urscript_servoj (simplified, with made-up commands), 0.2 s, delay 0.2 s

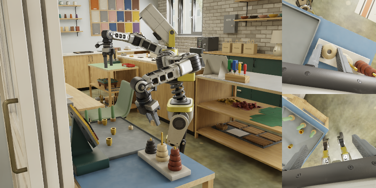R joints 113 13 -93 75 -68 98 -117, 465 -23 1183, 0 0 -100, 0 -100 0, 110. L joints 79 126 -95 92 104 -99 17, 59 580 996, -26 -33 -91, -78 63 0, 35. Torso joints 473. Base. Camera -126 1788 1417, 19 -95 -23, -98 -19 -3
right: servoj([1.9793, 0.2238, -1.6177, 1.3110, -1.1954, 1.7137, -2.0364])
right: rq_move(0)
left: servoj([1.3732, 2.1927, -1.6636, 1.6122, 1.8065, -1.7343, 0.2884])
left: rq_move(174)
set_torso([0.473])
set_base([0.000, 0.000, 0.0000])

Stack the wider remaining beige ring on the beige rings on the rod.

right: servoj([1.9796, 0.2240, -1.6176, 1.3093, -1.1951, 1.7147, -2.0378])
left: servoj([1.3664, 2.1291, -1.6958, 1.1131, 1.9444, -1.7692, 0.3328])
left: rq_move(188)
set_base([0.000, 0.000, 0.0003])
